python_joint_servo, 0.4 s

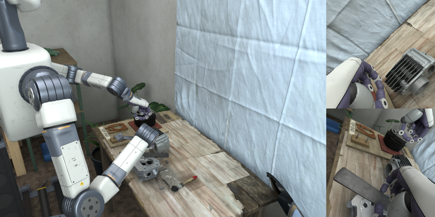R joints -5 25 -6 119 53 -73 -34, 416 -158 79, 3 15 -99, 60 79 13, 12, tips 16 29 107, 18 66 109, 6 45 63, -10 43 56, -22 42 51. L joints 62 27 -82 106 29 -72 63, 541 4 148, 5 0 -100, -94 32 -5, 0, tips 17 -39 106, 20 -51 108, 7 -44 68, -10 -41 61, -21 -40 55. Torso joints 601. Base. Camera -128 -972 764, 57 70 -42, 77 -64 0
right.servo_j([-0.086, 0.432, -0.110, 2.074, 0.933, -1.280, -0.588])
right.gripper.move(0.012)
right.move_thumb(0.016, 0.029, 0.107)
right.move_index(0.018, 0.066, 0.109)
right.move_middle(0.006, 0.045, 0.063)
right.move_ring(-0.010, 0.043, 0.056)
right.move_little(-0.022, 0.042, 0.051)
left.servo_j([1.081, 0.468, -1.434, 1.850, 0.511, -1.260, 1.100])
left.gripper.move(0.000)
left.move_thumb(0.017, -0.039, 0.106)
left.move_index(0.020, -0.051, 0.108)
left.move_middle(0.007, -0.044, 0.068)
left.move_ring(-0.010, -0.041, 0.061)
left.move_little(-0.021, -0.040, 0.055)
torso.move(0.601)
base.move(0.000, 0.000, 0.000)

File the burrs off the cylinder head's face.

right.servo_j([-0.289, 0.510, 0.051, 2.114, 1.104, -1.195, -0.739])
right.gripper.move(0.000)
right.move_thumb(0.019, 0.053, 0.091)
right.move_index(0.023, 0.038, 0.090)
right.move_middle(0.006, 0.044, 0.062)
right.move_little(-0.021, 0.041, 0.051)
left.servo_j([1.081, 0.467, -1.434, 1.849, 0.511, -1.261, 1.100])
left.move_thumb(0.018, -0.041, 0.105)
left.move_index(0.019, -0.049, 0.107)
